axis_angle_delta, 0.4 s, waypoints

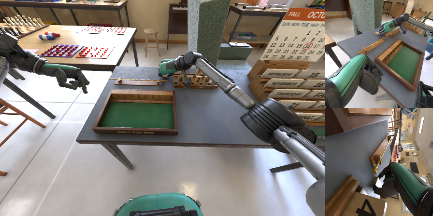R 773 -79 13, 65 -3 -76, 4 100 0, 12, tips 14 28 124, 15 66 125, 7 44 70, -10 40 63, -21 39 56. L 573 272 84, -53 -48 -70, -75 65 13, 0, tips 21 -44 81, 18 -48 125, 6 -43 74, -10 -40 66, -22 -39 60. Base. Head -5 33. Camera 220 -7 387, 63 -7 -77, -8 -100 3

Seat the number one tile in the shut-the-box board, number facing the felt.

right position: 0.0 0.0 0.4; rotation: -0.60 0.75 -0.28 0.1; gripper: 0.0; thumb: 0.2 1.5 -0.4; index: 0.2 -1.5 -0.4; middle: 0.0 0.0 -0.5; ring: 0.0 0.0 -0.5; little: 0.0 0.0 -0.4
left position: 0.0 0.0 0.0; thumb: 0.0 0.0 0.0; index: 0.0 0.0 0.0; middle: 0.0 0.0 0.0; ring: 0.0 0.0 0.0; little: 0.0 0.0 0.0
base: 0.0 0.0 0.0
